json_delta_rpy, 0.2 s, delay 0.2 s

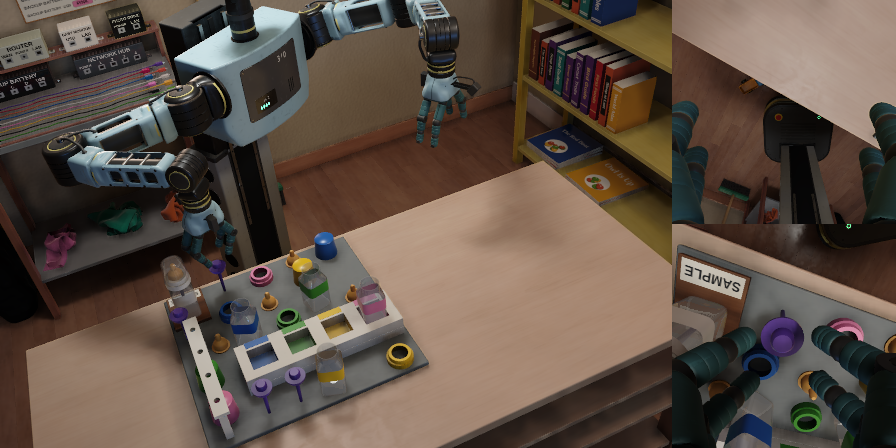R 255 -409 132, 1 0 -100, 18 98 0, 36, tips 18 -26 131, 19 26 131, -19 26 131, -19 -26 131. L 538 91 254, 0 0 -100, 0 -100 0, 112, tips 19 66 131, 19 -66 131, -19 -66 131, -19 66 131. Base. Camera 1221 -1055 1107, -52 56 -64, 79 60 -11

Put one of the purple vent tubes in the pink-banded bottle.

{"right": {"position": {"x": -0.4, "y": 0.1, "z": -6.4}, "grip": 0.32}}
